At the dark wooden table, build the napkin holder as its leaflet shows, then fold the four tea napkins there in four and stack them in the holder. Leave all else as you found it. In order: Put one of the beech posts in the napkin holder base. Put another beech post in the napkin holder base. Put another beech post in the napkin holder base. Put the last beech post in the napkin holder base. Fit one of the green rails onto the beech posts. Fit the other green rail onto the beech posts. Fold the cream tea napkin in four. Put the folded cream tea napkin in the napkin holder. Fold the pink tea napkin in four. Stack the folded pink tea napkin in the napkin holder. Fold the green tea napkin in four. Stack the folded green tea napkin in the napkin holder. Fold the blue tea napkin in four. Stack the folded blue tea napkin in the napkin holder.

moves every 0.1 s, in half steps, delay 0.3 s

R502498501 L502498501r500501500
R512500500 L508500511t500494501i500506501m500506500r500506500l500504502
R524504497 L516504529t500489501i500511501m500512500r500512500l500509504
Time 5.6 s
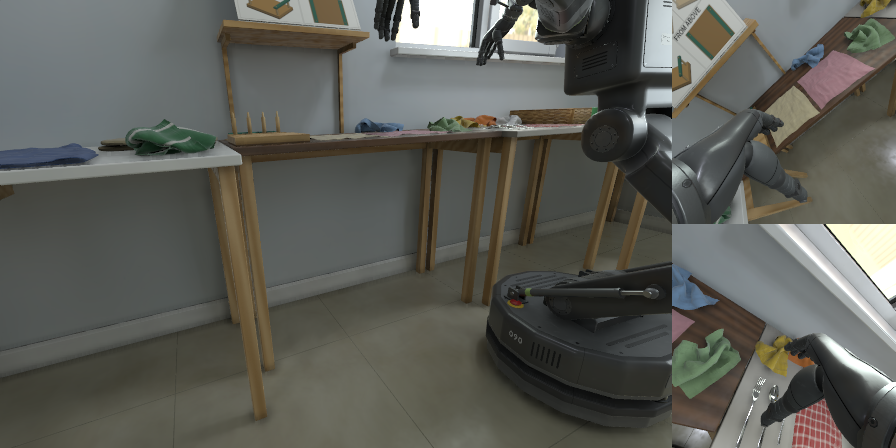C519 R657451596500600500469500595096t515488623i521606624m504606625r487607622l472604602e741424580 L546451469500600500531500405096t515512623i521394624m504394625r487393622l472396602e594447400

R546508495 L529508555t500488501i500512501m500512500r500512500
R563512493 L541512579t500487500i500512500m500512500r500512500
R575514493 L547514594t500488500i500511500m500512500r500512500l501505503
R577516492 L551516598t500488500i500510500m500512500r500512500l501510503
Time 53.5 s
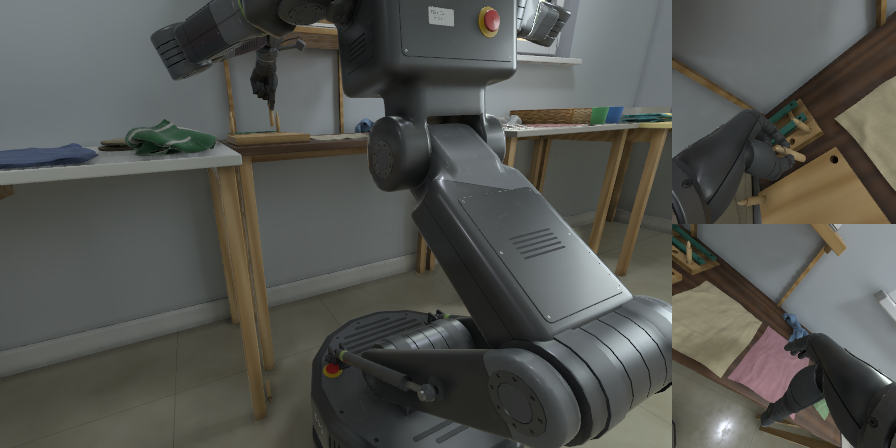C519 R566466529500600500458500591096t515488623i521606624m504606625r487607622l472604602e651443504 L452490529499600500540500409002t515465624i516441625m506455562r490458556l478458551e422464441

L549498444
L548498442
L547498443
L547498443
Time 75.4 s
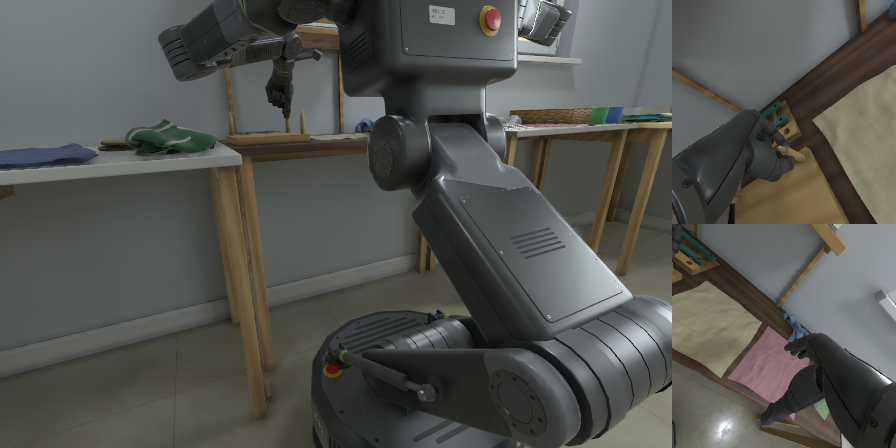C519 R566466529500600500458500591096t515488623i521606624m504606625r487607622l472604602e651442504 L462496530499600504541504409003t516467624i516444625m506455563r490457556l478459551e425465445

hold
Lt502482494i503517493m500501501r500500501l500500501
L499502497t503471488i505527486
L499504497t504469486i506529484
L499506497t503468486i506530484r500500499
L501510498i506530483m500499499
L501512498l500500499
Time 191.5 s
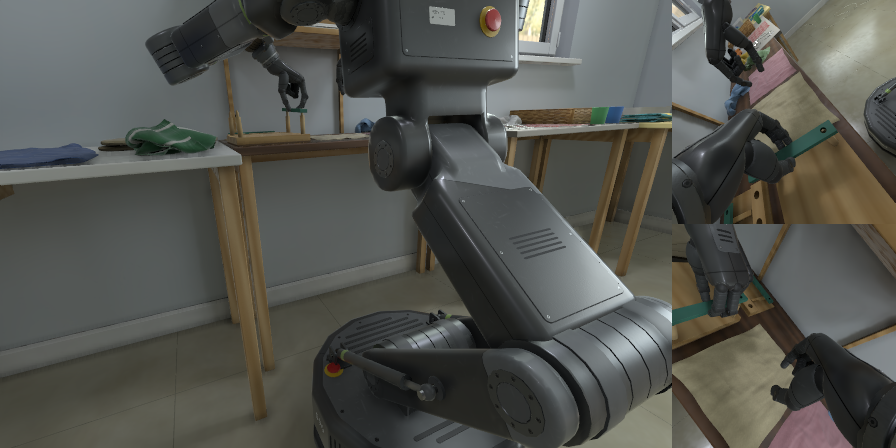C519 R515479533500600500428500569018t515524624i515570626m507544574r490541566l479539559e611438526 L471491514500600500410500457017t515469624i523438625m507438625r490457556l478458551e422467438

L505498498
L504502497
hold
L501504498
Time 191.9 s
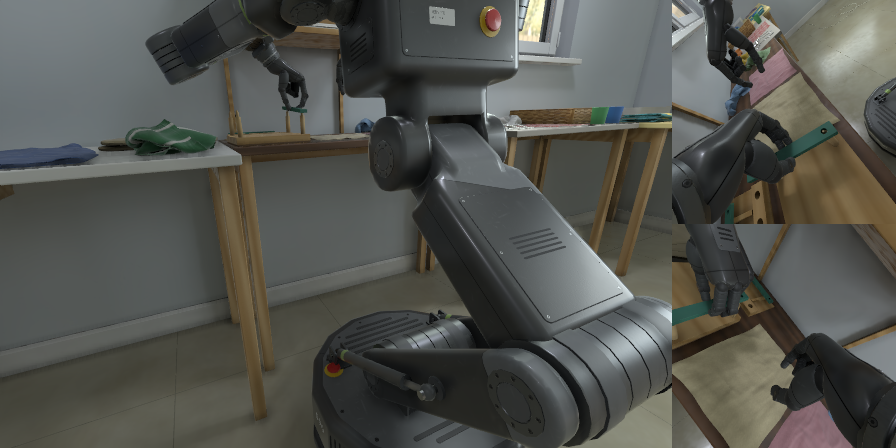C519 R515479533500600500428500569018t515524624i515570626m507544574r490541566l479539559e611438526 L472491514500600501410500457017t515470624i523438625m507438625r490457556l478458551e422466439

hold
L501504498
L501502498
L501504498
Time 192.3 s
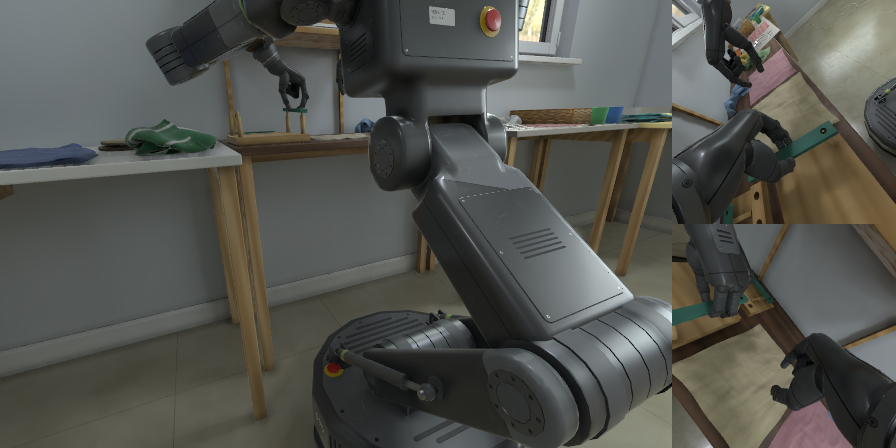C519 R515479533500600500428500569018t515524624i515570626m507544574r490541566l479539559e611438526 L472492514500600500410500457017t515469624i523438625m507438625r490457556l478458551e422467439

hold
hold
Lt503482494i499509497
Lt501491498i500504499m499505498
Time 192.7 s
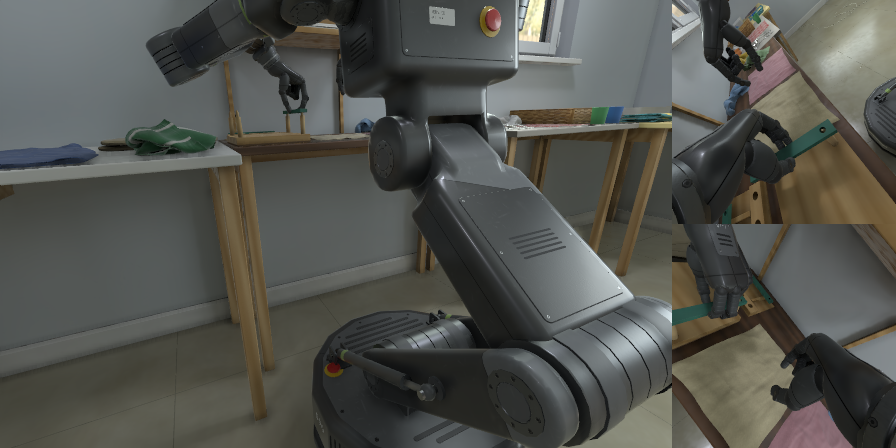C519 R515479533500600500428500569018t515524624i515570626m507544574r490541566l479539559e611438526 L472493514500600500410500457017t515470624i523438625m507438625r490457556l478458551e422467438

Lt500501500i499500500m500500501
Li500499500m500499500
Lt500501500i500498500m500498500
Lt500501500i500498500m500498499
Lt500503500i500497500m500497500
Lt500505500i500495500m500495500r500501504l500501501
Lt500503500l501502505
Lr501503504l500501504
Lr500501505l500501503
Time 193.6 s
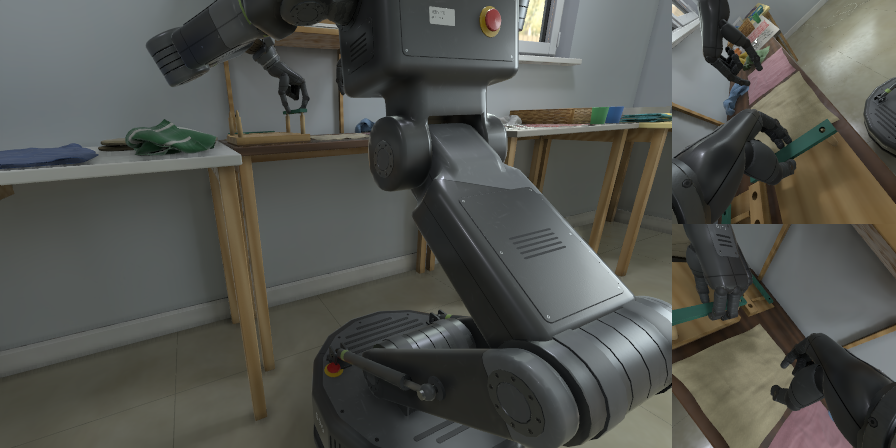C519 R515479533500600500428500569018t515524624i515570626m507544574r490541566l479539559e611438526 L472493514500600500410500457025t514474624i523434625m507434625r490457556l478458551e422467438

Lr500501505l501502503
Lt501500500r500499503l501501503
L501496498r500500502
L501492498l500500502
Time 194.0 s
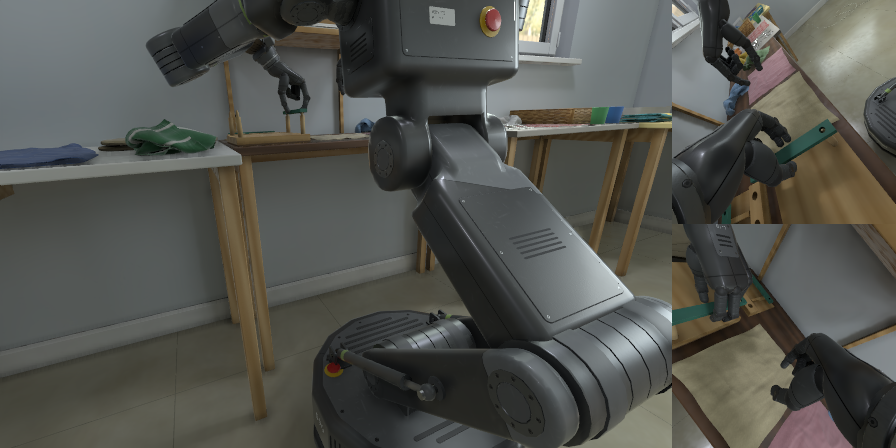C519 R515479533500600500428500569018t515524624i515570626m507544574r490541566l479539559e611438526 L472493514500600500410500457031t514476624i523430625m507431625r490460563l478461555e422467438

L501486498
L503480499r500500501l500500501
L501478503
L498478508
